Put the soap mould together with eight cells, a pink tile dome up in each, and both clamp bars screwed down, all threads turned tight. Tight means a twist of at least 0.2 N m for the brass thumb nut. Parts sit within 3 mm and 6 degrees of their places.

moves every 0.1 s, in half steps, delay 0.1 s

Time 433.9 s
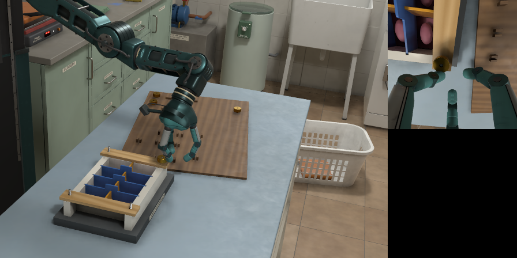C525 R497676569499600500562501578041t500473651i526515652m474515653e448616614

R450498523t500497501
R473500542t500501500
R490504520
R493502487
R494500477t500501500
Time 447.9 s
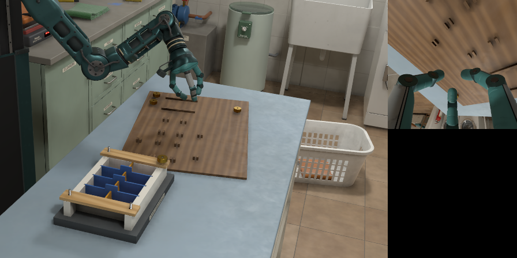C525 R508667663534594502472508596035t500475652i523513652m478513652e429648664

R453510603494456502500
R446514600494456505500
R438518592492458513500
R428522581490460520500
R421532569487462527500
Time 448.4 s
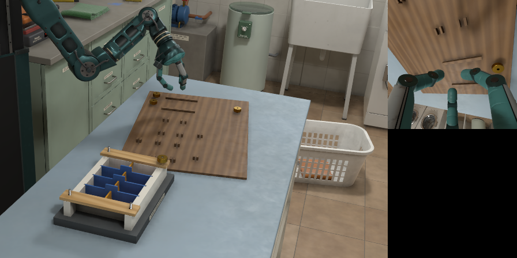C525 R493670691526596508435511575035t500475652i523513652m478513652e418653673

R420546557485464533500
R435554537486474532500
R457552516489484525500
R480538502493494515500
R493516500
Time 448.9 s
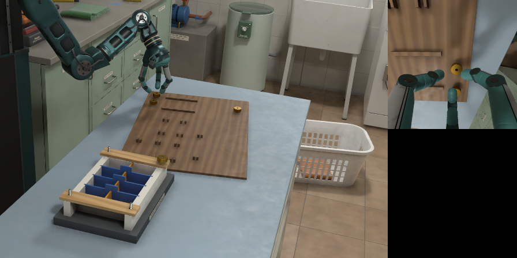C525 R477682701501600500418501557035t500475652i523513652m478513652e414654676

hold
hold
R502518499
R502538499
R499544498
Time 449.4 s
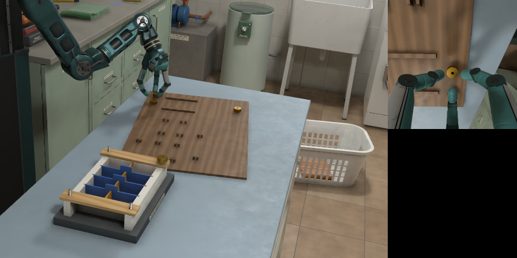C525 R476686701500600500418500557035t500475652i523513652m478513652e413654675

R500536500
R500522500
hold
hold
hold
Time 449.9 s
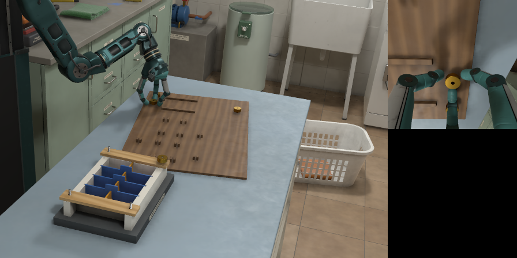C525 R476692701500600500418500557035t500475652i523513652m478513652e411655674

Rt500504500i496498500m504498500
hold
Rt500504500i496498500m504498500
Rt500504500i496498500m504498500
Rt500504500i496498500m504498500
Rt500504500i496498500m504498500
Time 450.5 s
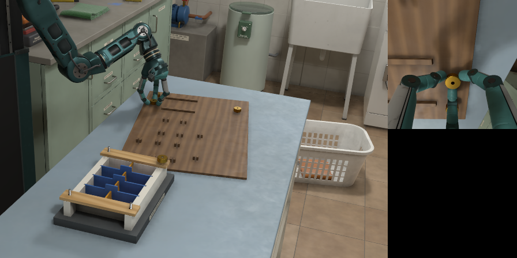C525 R476692701500600500418500557025t500480652i518511652m482510652e411655674

Rt500501500i498499499m502499499
Rt500504498i494497497m506497497
Rt500507497i490494495m510494495
Rt500508496i489494494m511494494
R500492500
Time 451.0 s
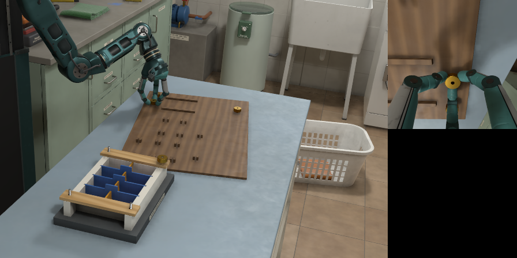C525 R476692701500600500418500557022t500482652i517510652m483510652e411655674

R500480500i490494495
R501464502
R500448500
R500450500
R500472500
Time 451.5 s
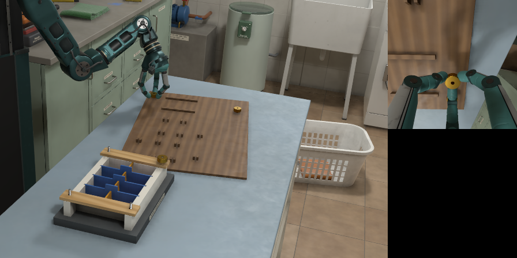C525 R476683701500600500418500557021t500482652i517510652m484509652e414654676

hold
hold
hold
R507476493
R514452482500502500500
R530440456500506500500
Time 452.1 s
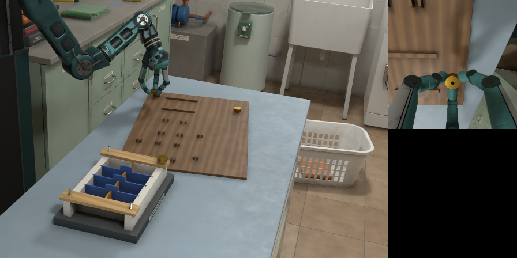C525 R477679700500600500418500557021t500482652i517510652m484509652e416652677

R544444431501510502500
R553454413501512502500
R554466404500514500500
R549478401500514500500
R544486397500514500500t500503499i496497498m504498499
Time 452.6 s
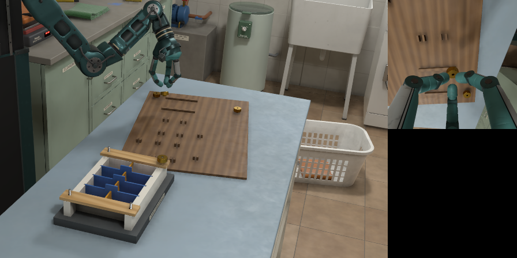C525 R489667681500600500424499565005t500488649i509505648m492505648e428648670

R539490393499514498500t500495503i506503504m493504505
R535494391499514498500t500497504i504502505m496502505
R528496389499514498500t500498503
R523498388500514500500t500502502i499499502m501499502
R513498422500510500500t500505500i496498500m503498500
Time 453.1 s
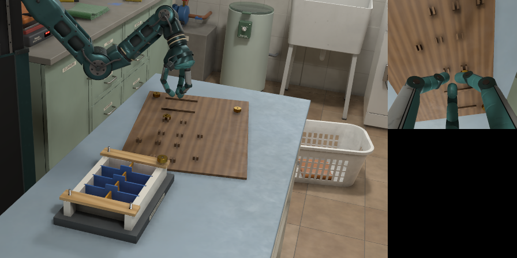C525 R498665653500600501433499574011t500486652i512507652m488507652e434646657

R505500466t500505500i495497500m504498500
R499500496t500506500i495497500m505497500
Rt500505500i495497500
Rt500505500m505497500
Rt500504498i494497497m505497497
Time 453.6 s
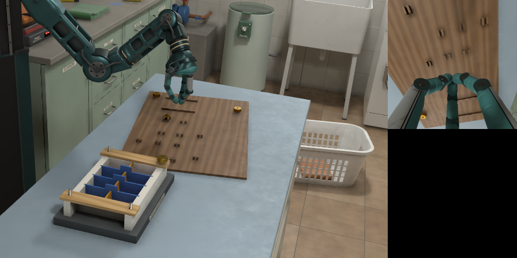C525 R499665645500600501435499576000t500492653i507504654m492504653e434645655

R500502500500498500500t500506497i493496496m507496496
R503514510500492500500
R503528525500486500500i493496496
R505550534500480500500
R504564536499478498500
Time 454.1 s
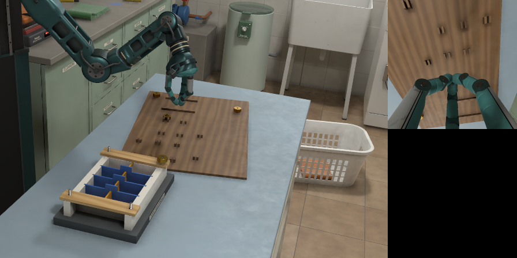C525 R500669648500600501430499571000t500493653i507504653m493504653e431647656

R503562525499484498500
R501548512
R500528503
hold
hold
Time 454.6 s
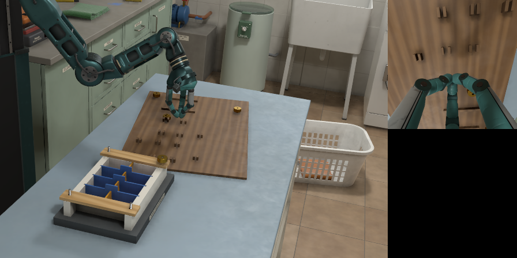C525 R500681653500600500424500565000t500493653i507504653m493504653e427651657

hold
hold
R492496520500496500500t500505498i494497497m506497497
R480492544500494500500t500499498i499500498m501500498
R466494569500492500500t500488499i509505499m491505499
R456500583500490500500t500481499i516509499m485509499
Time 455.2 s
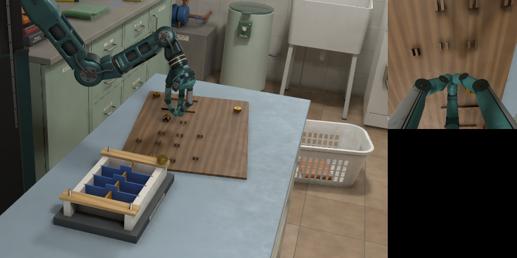C525 R499680657500600500422500563000t500492653i507504653m493504653e426651658

R459508574500490500500
R469512549501492502500t500491500
R483510524
hold
R500502500
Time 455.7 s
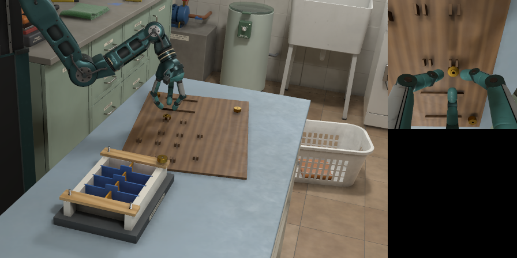C525 R490682672500600500418500557035t500474652i522513652m478513652e419654664

hold
R500502500
R498512501501502494500
R497526502503502490500
R497536502
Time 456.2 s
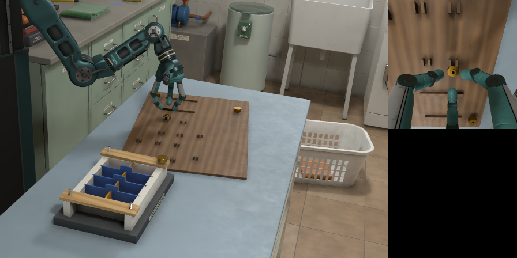C525 R490684672502600501419501558036t500474652i523513652m478513652e417655663

R498538501502500496500
R500534500
R500528500
R500514500
hold
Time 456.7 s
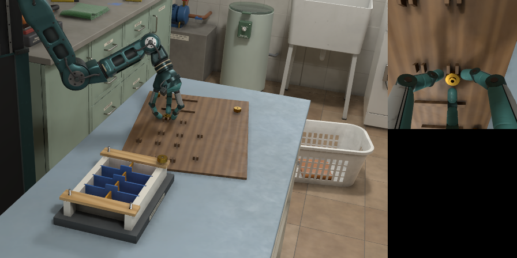C525 R490692673505600502419503558036t500474652i523513652m478513652e414657662

hold
Rt500502500i499499500m502499500
Rt500504500i497498500m504498500
Rt500504500
Rt500504500m504498500
Rt500504500i497498501m504498500
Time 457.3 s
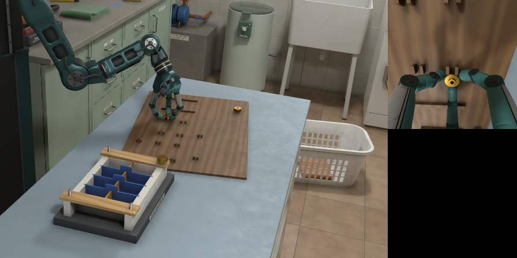C525 R490692673505600502419503558028t500478652i520511652m481511652e414657662

Rt500504500
Rt500504500i497498501
Rt500501500i499500500
Rt500510495i488493494m513493493
Rt500517491i479488487m522487486
Rt500518490i478487486m523487485
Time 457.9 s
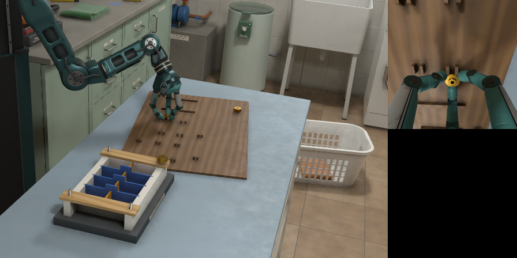C525 R490692673505600502419503558021t500481652i517510651m485509652e414657662

R500492500t500517491i480488488m521488487
R500480500
R501464502t500512494i486492492m515491492
R500458500
R500470500
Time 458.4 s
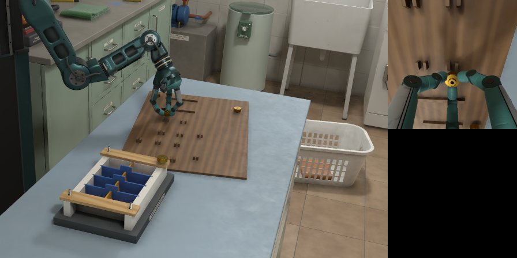C525 R490687673505600502419503558020t500481652i516509651m485509651e415657663

Rt500513494
hold
hold
R504478505505510496500
R509456509513522491500
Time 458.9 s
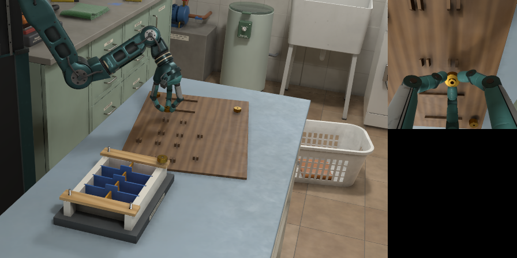C525 R490684673506600503420503560020t500481652i516509651m485509651e416656663

R515448514524538482500t500514493i484491491m516490490
R518458519534552478500t500513494i485491492m515491491
R522466521538560475500i486491492
R523474518539562472500t500514493i484491491m516490490
R523482515538562470500m516490491
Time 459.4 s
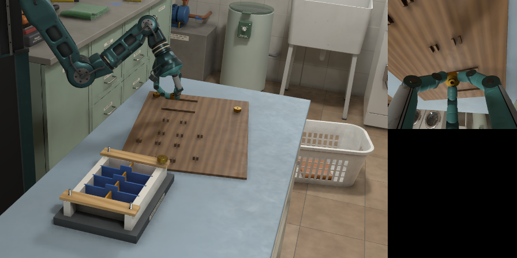C525 R496673678532592523454494589020t500481652i516509651m485509651e417655663

R524486512535560470500t500516492i482489490m519489489
R524488510535560470500t500518491i479488488m521487487
R525490507537560469500t500519490i478487486m522487486
R523494501535560467500t500514494i485491492m515490492
R522494499536560464500t500513494i486491492m514491492
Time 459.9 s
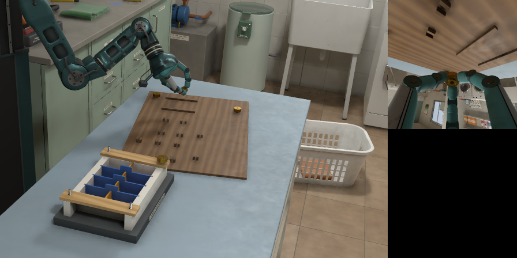C525 R502670680564573523496472596020t500481652i516509651m485508651e413657663

R518496497536560464500m514491492
R515496494536558464500i486491493m514491492
R513498491536558464500t500514493i485491492m515490491
R512500489535558463500t500513494i487491493m514491492
R508500487535558463500i485491492m515490492
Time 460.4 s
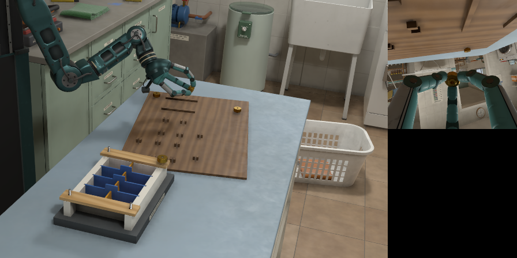C525 R508668678591540497530437571020t500481652i516509651m485509651e406660665

R504502485535558460500i487491492m514491492
R498502484535558460500t500514493i484490491m516490491
R496502484535556460500t500513494i486491492m514491492
R494502485534554458500t500514493i485490491m516490491
R491504484536554457500t500516492i483489490m518488489
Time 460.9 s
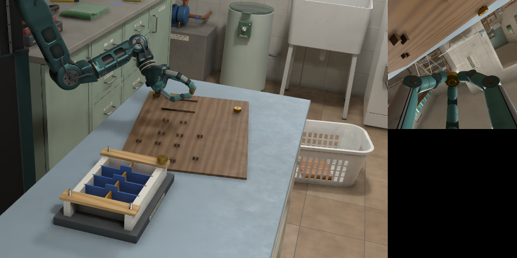C525 R507668673591516462530412535020t500481652i516509651m485509652e406659667

R486506483536554457500t500518491i481488488m520487487
R482506486536554457500i481488488m520487488
R479508488534554455500i481488488m519487488
R477508489534554455500i481488489m519487488
R477510492536552454500i481488489m519487488
